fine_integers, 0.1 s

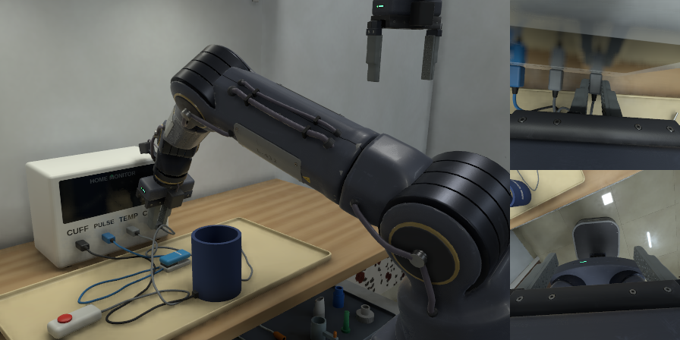R 378 -13 397, 0 0 -100, 0 -100 0, 110. L 729 329 61, 41 12 -90, 29 -96 0, 17. Base. Camera -248 575 447, 86 -43 -26, -44 -90 1
37786,-1342,39686,31407,3,-41,11000,72911,32938,6056,-29711,-4488,-6750,1680,0,0,0

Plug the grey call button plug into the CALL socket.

37750,-1349,39696,31401,4,-46,11000,72869,33019,6136,-29683,-4618,-6725,3080,15,7,-2
